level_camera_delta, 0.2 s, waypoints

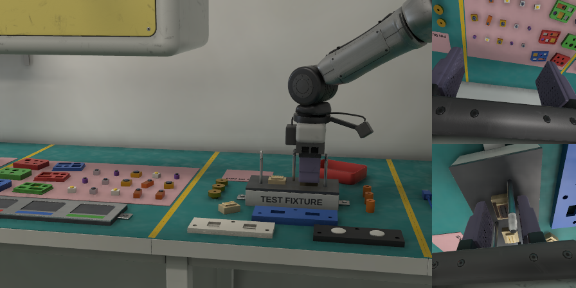R 182 309 1103, 0 100 0, -18 0 -98, 35. L -195 74 1160, 0 100 0, -98 0 18, 94. Base. Camera 369, 0 22 97, 100 0 0

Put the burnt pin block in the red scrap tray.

R500507500500500500500 L500500500 B500500500
